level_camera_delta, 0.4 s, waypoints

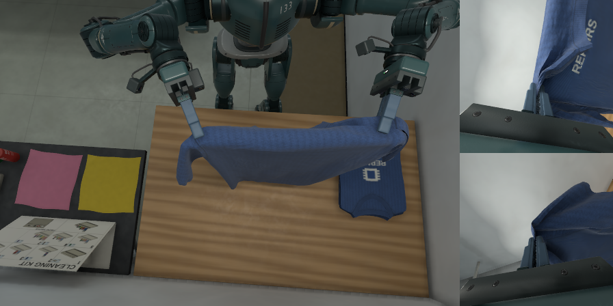R -67 508 155, 36 20 -91, -8 98 19, 3. L 291 515 166, -30 21 -93, 6 98 20, 4. Base. Camera 2018, -1 98 22, 100 1 0

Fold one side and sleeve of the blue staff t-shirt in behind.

R499500500500500501497 L500499501499500500496 B505507529
